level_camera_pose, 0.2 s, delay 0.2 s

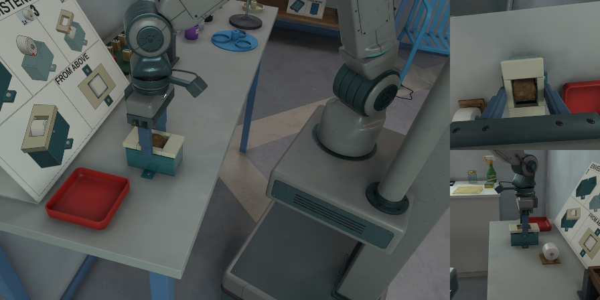R -99 453 543, 0 100 0, -23 0 -97, 59. Camera 515, 6 65 76, 100 -9 0
R475613386500600500477500403059

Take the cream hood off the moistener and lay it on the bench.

R477605388500600500476500403049
